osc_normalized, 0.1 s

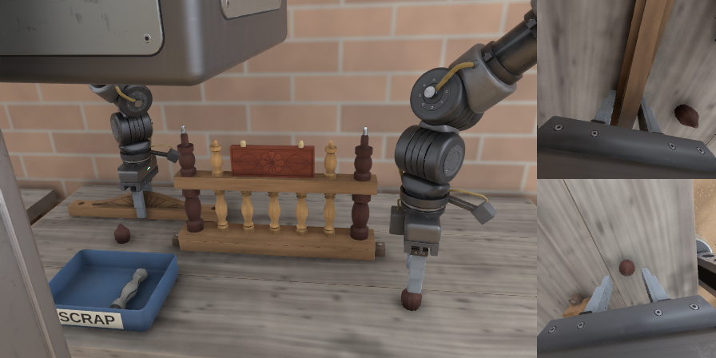R 392 -320 65, 0 0 -100, -100 1 0, 52. L 581 291 22, 0 1 -100, -99 -13 0, 36. Camera -212 -256 495, 88 26 -41, 26 -96 -4

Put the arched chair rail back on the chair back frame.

[0.000, 0.000, 0.000, 0.000, 0.000, 0.000, 0.06, -0.002, -0.019, 0.116, -0.020, -0.019, -0.001, 1.00]
